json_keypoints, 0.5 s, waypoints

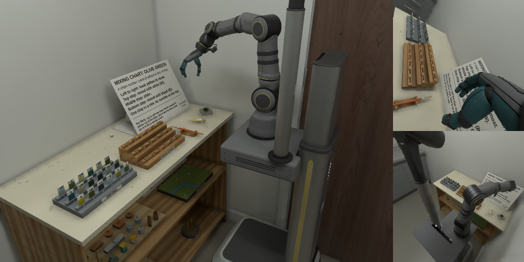R 447 -55 1079, 0 0 -100, 78 62 0, 46, tips 12 10 104, 18 69 105, 3 69 105. Base. Camera -331 1160 1535, 47 -75 -46, -86 -52 -3
{"arm": {"points": [446.9, -54.9, 1199.3, 420.6, -75.6, 1079.4, 472.6, -34.5, 1079.2], "thumb": [12.3, 10.1, 104.4], "index": [17.7, 68.9, 105.3], "middle": [3.5, 69.0, 104.9]}, "base": [0.0, 0.0, 0.000]}

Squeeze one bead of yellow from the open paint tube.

{"arm": {"points": [450.3, -95.4, 1069.3, 440.5, -128.1, 949.4, 459.2, -63.1, 949.3], "thumb": [12.2, 8.7, 104.5], "index": [17.7, 69.3, 105.2], "middle": [3.5, 69.2, 104.8]}, "base": [0.1, 0.0, 0.000]}
